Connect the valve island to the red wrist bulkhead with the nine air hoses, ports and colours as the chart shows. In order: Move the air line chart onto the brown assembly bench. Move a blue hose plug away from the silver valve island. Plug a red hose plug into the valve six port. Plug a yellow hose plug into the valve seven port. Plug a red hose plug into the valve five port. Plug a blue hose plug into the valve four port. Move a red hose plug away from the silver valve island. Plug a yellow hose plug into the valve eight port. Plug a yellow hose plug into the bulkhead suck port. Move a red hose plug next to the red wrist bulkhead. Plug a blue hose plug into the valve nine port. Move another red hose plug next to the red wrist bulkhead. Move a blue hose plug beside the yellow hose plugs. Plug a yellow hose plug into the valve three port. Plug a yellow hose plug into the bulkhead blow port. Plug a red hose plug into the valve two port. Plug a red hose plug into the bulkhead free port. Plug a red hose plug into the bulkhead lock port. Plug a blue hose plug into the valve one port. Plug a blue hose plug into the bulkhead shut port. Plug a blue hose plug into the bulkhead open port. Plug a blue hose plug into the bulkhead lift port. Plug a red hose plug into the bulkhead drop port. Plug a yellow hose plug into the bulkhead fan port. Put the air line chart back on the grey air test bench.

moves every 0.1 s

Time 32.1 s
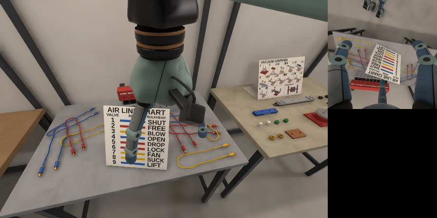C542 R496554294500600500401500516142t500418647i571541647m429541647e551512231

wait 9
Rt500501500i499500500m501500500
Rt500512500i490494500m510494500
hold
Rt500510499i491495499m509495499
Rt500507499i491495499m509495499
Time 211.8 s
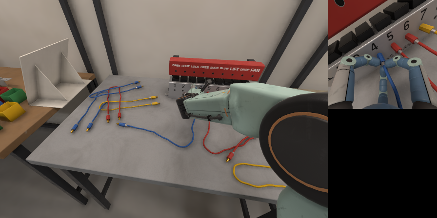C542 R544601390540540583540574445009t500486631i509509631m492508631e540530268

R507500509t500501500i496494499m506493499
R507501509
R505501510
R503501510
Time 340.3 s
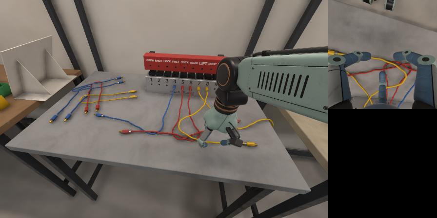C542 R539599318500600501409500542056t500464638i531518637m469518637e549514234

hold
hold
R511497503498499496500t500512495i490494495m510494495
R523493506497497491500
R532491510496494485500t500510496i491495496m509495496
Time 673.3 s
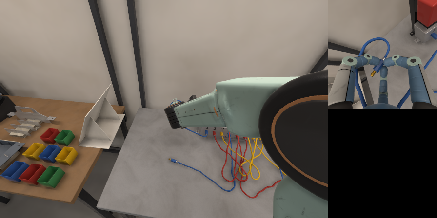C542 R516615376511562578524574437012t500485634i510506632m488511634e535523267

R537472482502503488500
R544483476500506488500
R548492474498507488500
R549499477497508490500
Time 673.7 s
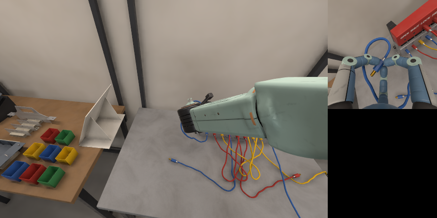C542 R536609366527559576531570435012t500485634i510506632m488511634e541517256

R551504482497509491500
R553509489498509492500
R553515498499508493500
R540514503499505494500
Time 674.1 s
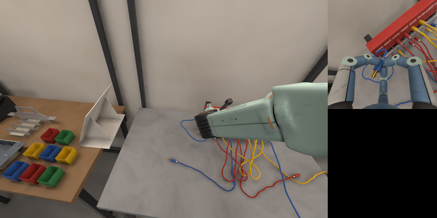C542 R559614362542558570529565430013t500485634i510506632m488511634e545517256

R518507503
R504501500
R500500499t500499500i502501501m499500500
hold
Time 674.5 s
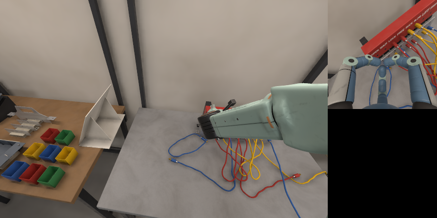C542 R562615362543557570530564429009t500488633i511506632m489506633e545518258

Ri501501500
hold
hold
R517515504500502498500
R533530509500502496500
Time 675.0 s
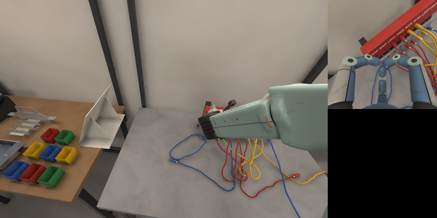C542 R564617363545557569530564429011t500486633i511507632m488507633e546519261

R530538513500501497500
R518538513
R508531510
R503521506
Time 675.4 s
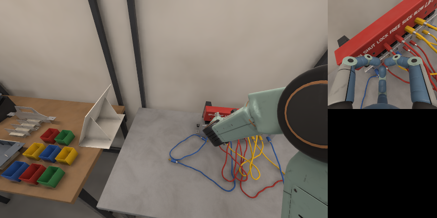C542 R574633367547556569531562428011t500486633i511507632m488507633e547527275

R501510503501500501500
hold
R500500500500500500500
hold
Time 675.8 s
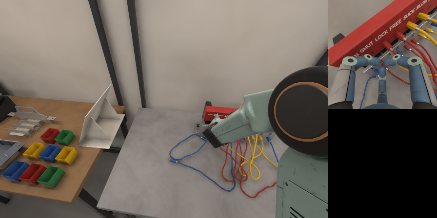C542 R574635368547555569530563429011t500486633i511507632m488507633e547528278

hold
R492497491t500494500i506503501m495503500
R483494481499498500500i506503501
R479493478496492496500i505502500
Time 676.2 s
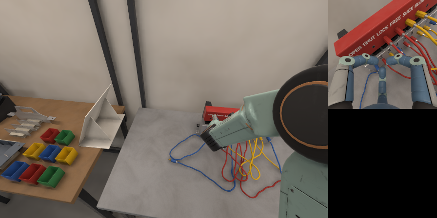C542 R569634363545556570533562429021t500481633i516509633m484509633e546526274

R479495480492485492500
R481497485490480490500
R483498490489477489500
R485499493489477489500
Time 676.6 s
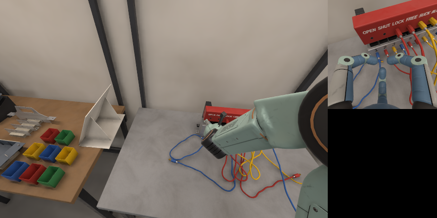C542 R560633357532561573563543436023t500480633i517510633m483510633e546522266

R485499494490477488500
R485499494491476487500
R486499495491476487500
R487500496492477487500
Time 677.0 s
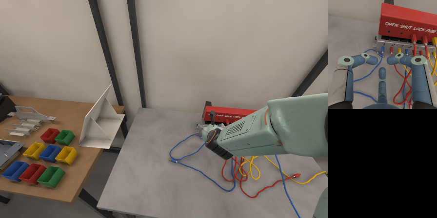C542 R553632355518566573589520459023t500480633i517510633m483510633e547519262

R487500497493477487500
R488500497493476487500
R488500498493477486500
R488500498494476486500
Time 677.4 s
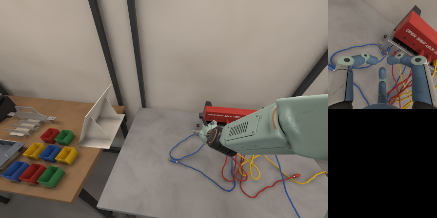C542 R547633354507571570600497493023t500480633i517510633m483510633e547518259

R488500498494476486500
R489501499494476485500
R488501500495476486500
R488502500495477486500
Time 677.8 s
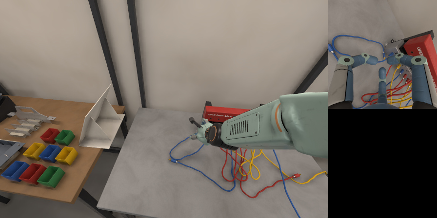C542 R542633353499576565592476530023t500480633i517510633m483510633e548518258

R488502500495477485500
R488502501496476486500
R489503501496476486500
R490504501496477486500
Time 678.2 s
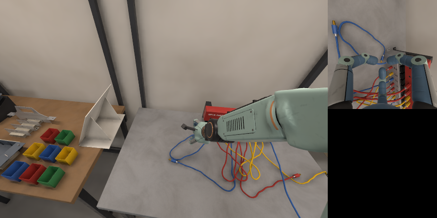C542 R538635353494581558568461562023t500480633i517510633m483510633e547518260

R490504503496477485500
R490505503496476485500
R490505503496477486500
R491505504497477486500
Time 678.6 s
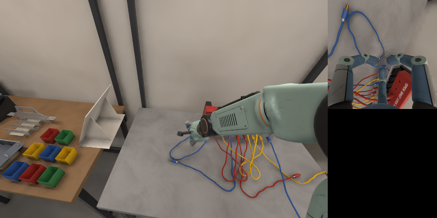C542 R534637354493586550532454583023t500480633i517510633m483510633e546520263

R492506504497477486500
R493506505496477485500
R493507506496477485500
R493507506496477485500
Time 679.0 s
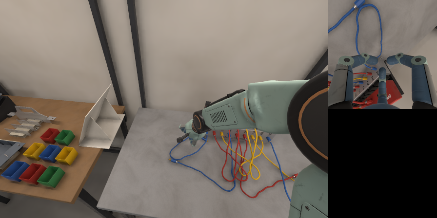C542 R531640356496590544495456590023t500480633i517510633m483510633e544522268

R494507505496477485500
R495507506496477485500
R495508507496477485500
R495508507496477485500
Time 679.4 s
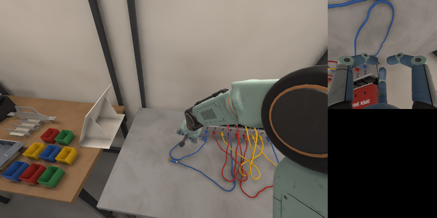C542 R529643359503593537450469581023t500480633i517510633m483510633e541526273

R495508506496477485500
R496508506496478485500
R496508507496478484500
R496508507496478485500
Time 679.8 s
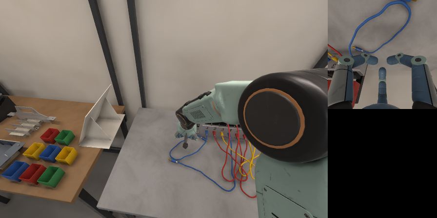C542 R527647362513593533420490560023t500480633i517510633m483510633e537530278

R496509507495478485500
R496510507495478484500
R496510508495478483500
R496510508494479484500
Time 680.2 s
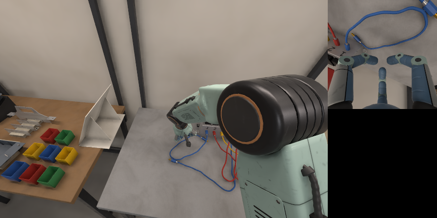C542 R526651365524592531406515529023t500480633i517510633m483510633e533535284

R497510507494479484500
R497511507494479483500
R496512508493479482500
R497513508493480482500
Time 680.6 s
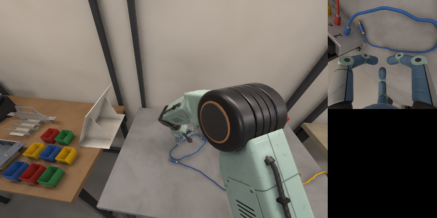C542 R525655368536588531407538500023t500480633i517510633m483510633e527542289

R498514507493480483500
R501516506492481483500
R502517504492483483500
R503515503493486486500
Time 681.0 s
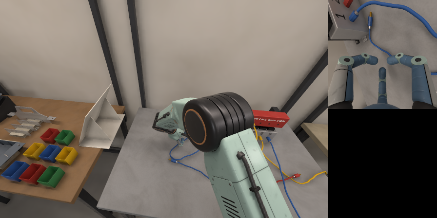C542 R526663371550580532427559466023t500480633i517510633m483510633e521550295

R503511502495490490500
R502507501498495494500
hold
hold
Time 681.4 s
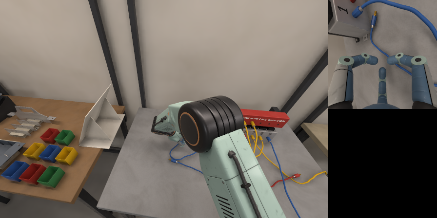C542 R527665371554578533434563459023t500480633i517510633m483510633e519554297

hold
R507504505500499500500
R515507511500498500500
R518509514500498500500
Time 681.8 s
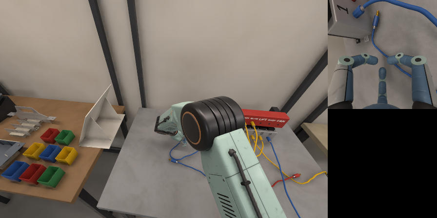C542 R531667375553578534435563458023t500480633i517510633m483510633e521555298

R517509514500498500500
R517509513500498500500
R516509512500498500500
R510514508
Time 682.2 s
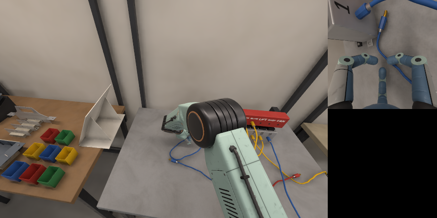C542 R537670380552578535436563456023t500480633i517510633m483510633e525559302

R505519503
R501515501
R500510500
R500507500i500501500m499501500
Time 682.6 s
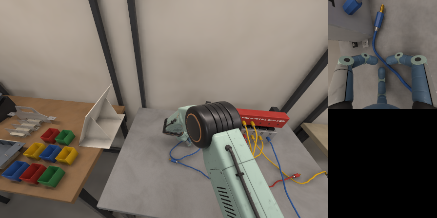C542 R538676381552578535436563456022t500480633i517507632m483507632e525563305

Ri500503501
R501505501500500500500m499504501
Ri500505502m499505502
Rm499506502
Ri500506502
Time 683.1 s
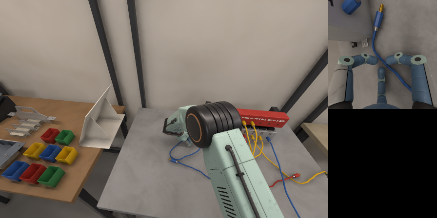C542 R538676381551578535435562456022t500480633i517507632m483507631e525563304

Rt500505500i496502502m504502502
Ri496501501m504501501
Rt500505500i495500501m504500501
Rt500505500i494500500m505499500
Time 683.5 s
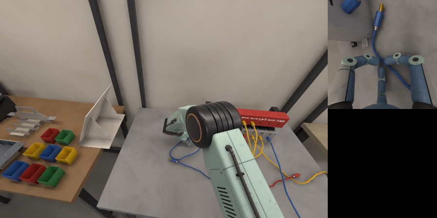C542 R538676381551578535435562456014t500486633i515505632m486505632e525563304

Rt500504500m505500501
Rt500504500i495500501m505500501
Rt500505500i495500501m505500501
Rt500505500i495500501m505500500
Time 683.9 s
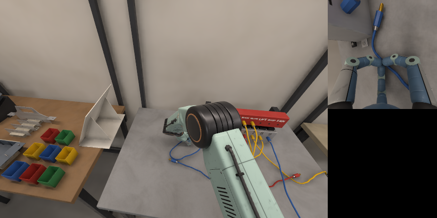C542 R538677381551578535435562456003t500491633i510502633m491503633e525563304

Rt500505500i495500500m505500500
Rt500506499i494500500m506499500
Rt500506499
Rt500507498i493499499m506499499
R501504500m507498498
Ri492498498m508498498
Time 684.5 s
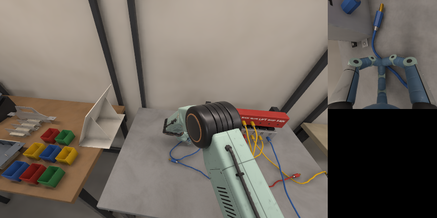C542 R538676381551578536436563456000t500493636i508502635m493502635e525563304

Rt500506496i495499497m506499496
Rt500509493i490497493m510496492
R500504500t500513490i486495489m514494488
R494503496500498500500t500515489i483493487m517492486
R486503492500497500500i483493487
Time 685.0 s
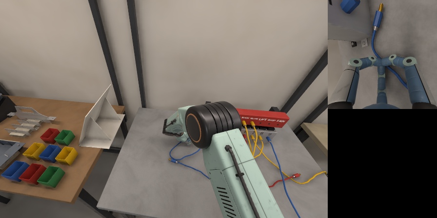C542 R537677380551578536436562455000t500494635i507501634m493502635e524562304

R479502489500495499500
R474501488500493499500t500514489
R472501488500492500500
R471501489500492500500
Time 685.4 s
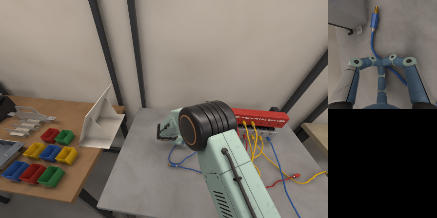C542 R528676376548578540440563450000t500495635i507502634m493502635e520560301

R470501490499491500500
R471501492500490500500
R471500492500489500500
R470500492500489500500
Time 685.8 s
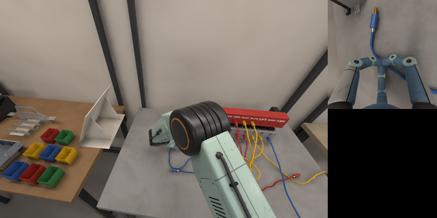C542 R514676372541578548449563441000t500495635i507502634m493502635e514558297

R471501493500490500500
R471501494500490500500
R475501496500491500500
R480500497500493500500
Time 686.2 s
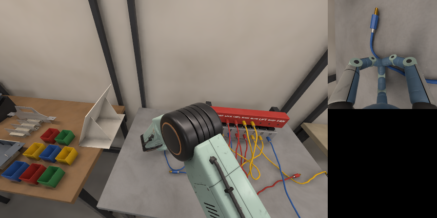C542 R502676370534578553459563435000t500495635i507502634m493502635e509558295

R488500498500496501500
hold
hold
hold
